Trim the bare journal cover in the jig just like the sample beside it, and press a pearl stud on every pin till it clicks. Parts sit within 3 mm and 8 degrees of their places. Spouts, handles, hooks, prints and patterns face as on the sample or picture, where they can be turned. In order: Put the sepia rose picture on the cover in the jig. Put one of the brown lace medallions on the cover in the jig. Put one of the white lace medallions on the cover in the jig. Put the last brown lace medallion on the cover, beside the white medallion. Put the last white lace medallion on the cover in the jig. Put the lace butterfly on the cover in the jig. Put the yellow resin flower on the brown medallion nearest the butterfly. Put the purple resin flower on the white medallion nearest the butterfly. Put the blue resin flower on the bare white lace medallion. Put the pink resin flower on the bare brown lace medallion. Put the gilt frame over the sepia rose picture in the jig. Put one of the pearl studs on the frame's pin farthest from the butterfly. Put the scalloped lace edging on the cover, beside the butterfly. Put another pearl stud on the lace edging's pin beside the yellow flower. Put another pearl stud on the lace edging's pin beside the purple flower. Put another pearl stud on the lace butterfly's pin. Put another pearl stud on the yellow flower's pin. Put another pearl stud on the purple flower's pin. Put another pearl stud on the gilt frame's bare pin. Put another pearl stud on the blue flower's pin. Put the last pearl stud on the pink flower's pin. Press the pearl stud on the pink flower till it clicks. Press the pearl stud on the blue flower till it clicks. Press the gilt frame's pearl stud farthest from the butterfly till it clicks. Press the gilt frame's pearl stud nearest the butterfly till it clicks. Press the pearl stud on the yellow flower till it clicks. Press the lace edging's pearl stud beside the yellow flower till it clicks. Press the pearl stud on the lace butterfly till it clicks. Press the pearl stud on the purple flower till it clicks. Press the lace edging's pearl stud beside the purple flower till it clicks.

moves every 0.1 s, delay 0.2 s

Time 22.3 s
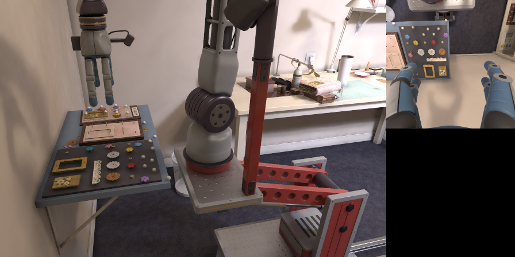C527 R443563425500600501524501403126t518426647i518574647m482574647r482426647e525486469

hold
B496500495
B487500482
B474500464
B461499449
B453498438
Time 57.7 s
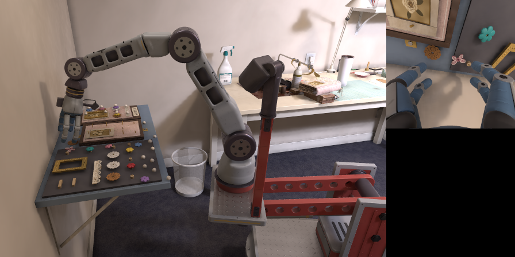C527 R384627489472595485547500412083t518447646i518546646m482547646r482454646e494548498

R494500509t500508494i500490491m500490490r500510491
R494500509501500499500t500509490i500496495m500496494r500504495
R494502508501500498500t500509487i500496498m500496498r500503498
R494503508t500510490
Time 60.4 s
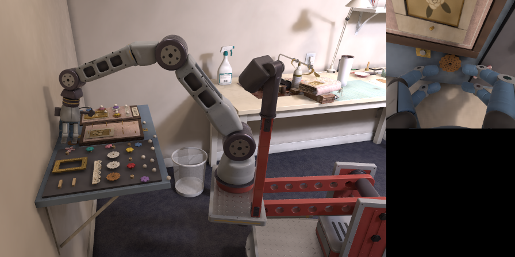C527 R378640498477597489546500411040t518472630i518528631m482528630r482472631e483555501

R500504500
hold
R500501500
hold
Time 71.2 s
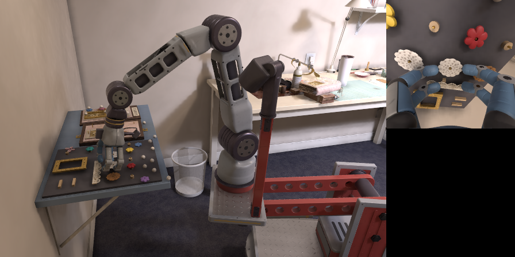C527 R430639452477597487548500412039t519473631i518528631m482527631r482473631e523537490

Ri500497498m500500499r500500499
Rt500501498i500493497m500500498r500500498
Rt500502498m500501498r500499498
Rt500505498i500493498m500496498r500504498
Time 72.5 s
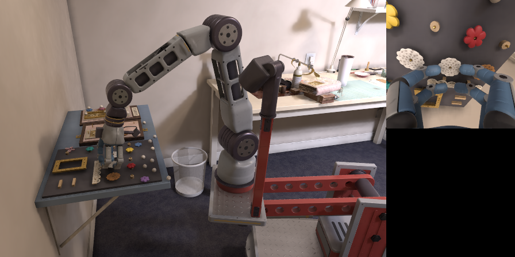C527 R430637452477597488548500412031t519476631i518523631m482513628r482487628e524537490

R494488540500508500500t500503498i500495498m500504502r500496502
R493495551500509500500
R493498554500509500500
R493500555500509500500
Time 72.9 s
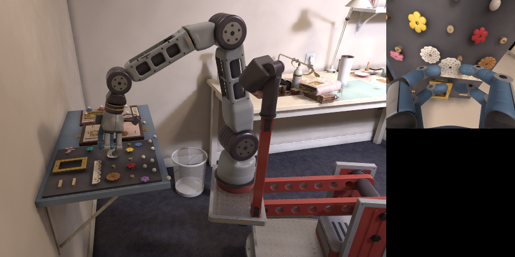C527 R428629461476597489543500409031t519476631i518523631m482514628r482486628e528536493

R492500555501510500500
R492500555501510500500t500504498i500494497m500499499r500501499
R492500555501510500500t500505498i500493497m500498499r500502499
R493500555501510500500i500492497m500497499r500503499
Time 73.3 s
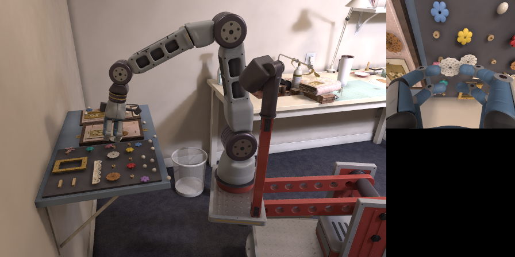C527 R426628484475597492530499405031t519476630i518523631m482517629r482483629e530535497

R493500555501510500500t500506498i500491496m500497499r500503499
R493501555500510500500i500490496m500497499r500503499
R492501555500509500500
R493500553501509500500t500505498i500493497m500502500r500498500
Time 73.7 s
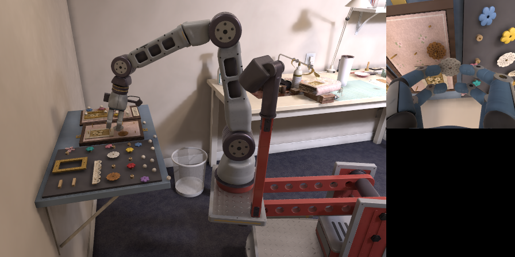C527 R423628507474597496516500401031t519476631i518523631m482514628r482486628e528536501

R494502548501509500500i500492496m500501500r500499500
R495507536501507500500t500506497i500491496
R496512524501505500500i500492496
R498511512t500504498i500495498m500503501r500497501
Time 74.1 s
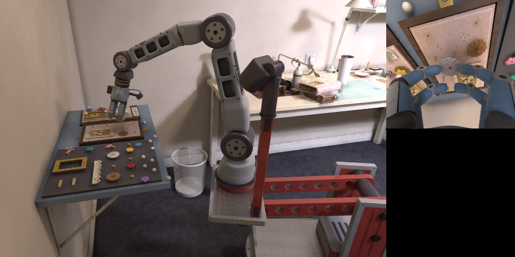C527 R421629530474597499503499400031t519476631i518523631m482514628r482486628e522537505

R500508504t500503498
hold
R500501500
hold
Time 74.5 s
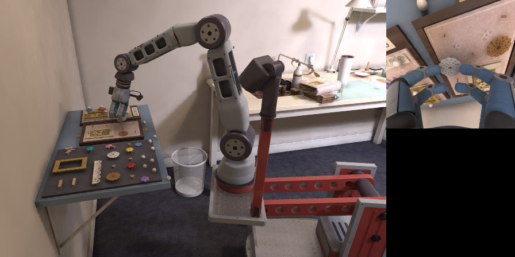C527 R420633536474597500498500400031t519476631i518523631m482516628r482484628e519538508

hold
hold
R500500499500497500500
R501501498500490500500
R502501498500489500500
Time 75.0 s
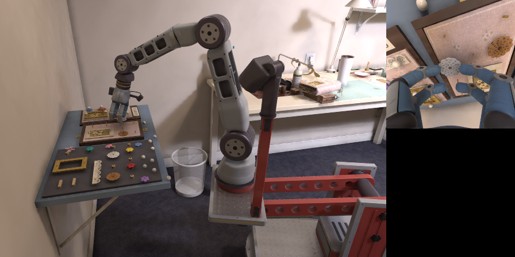C527 R420633536474597501498500400031t519476631i518523631m482517629r482483629e519538508

R501502499500493500500
R500503499500498500500
R500504500
R500505500
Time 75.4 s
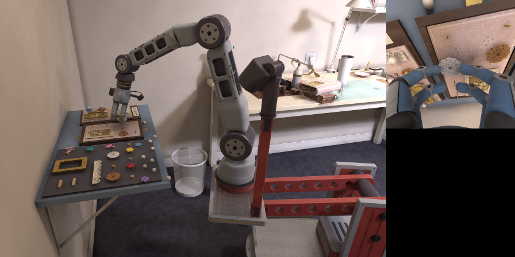C527 R420634536474597498510500401031t519476631i518523631m482517629r482483629e519538508

R500505500
R500505499
R500505500
R500506500
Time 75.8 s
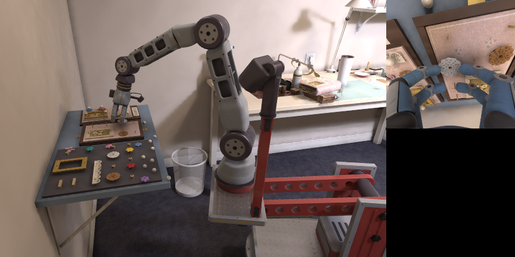C527 R420636536475597498510500401031t519476631i518523631m482517629r482483629e518538508

R500506500
R500505500
R500505500
R500504500
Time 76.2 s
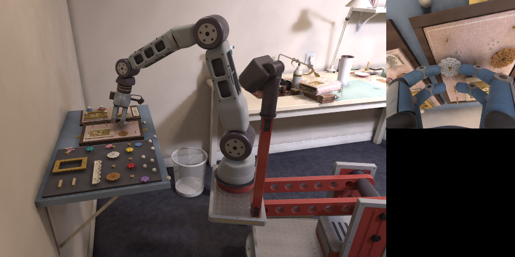C527 R420638536474597498510500401031t519476631i518523631m482517629r482483629e517538509

hold
R500500500t500504499i500494498m500499500r500501500
hold
hold
